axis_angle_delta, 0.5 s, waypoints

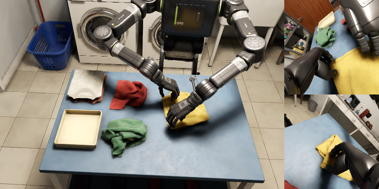R 424 -71 50, 0 0 -100, -20 98 0, 32, tips 15 23 124, 21 70 125, 4 71 125, -13 71 122, -27 73 109. L 579 -20 48, 0 0 -100, -35 94 0, 32, tips 15 -23 124, 21 -70 125, 4 -70 125, -12 -71 122, -28 -74 109. Base. Camera 1363 -101 1034, -68 -7 -73, -12 99 2

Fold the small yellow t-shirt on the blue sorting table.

right position: 0.0 0.2 -1.2; rotation: 0.13 -0.88 0.46 0.4; gripper: 3.3; thumb: 0.0 -0.1 0.0; index: 0.0 0.1 0.0; ring: 0.0 0.0 0.0; little: 0.0 0.0 0.0
left position: 0.1 -0.6 -0.9; rotation: -0.35 -0.92 0.20 0.1; gripper: 3.3; thumb: -0.1 0.0 0.1; index: 0.0 0.0 0.0; middle: 0.0 0.0 0.0; ring: 0.0 0.0 0.0; little: 0.0 0.0 0.0
base: 0.0 0.0 0.0
